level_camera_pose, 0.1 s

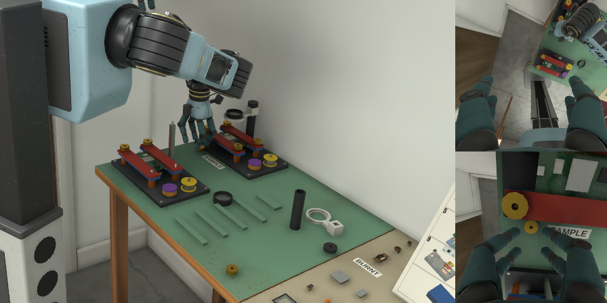R -33 719 1491, 0 100 0, 70 0 -71, 33, tips 18 -25 131, 19 24 131, -19 25 131, -19 -25 131. L -232 321 1450, 0 100 0, 86 0 -50, 112, tips 19 66 131, 19 -66 131, -19 -66 131, -19 66 131. Base. Camera 759, 4 45 89, 100 -8 0
R492680623500600500570500429033t500500500i500500500m500500500r500500500 L442580613500600500586500450112t500500500i500500500m500500500r500500500 B500500500

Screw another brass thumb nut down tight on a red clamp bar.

hold
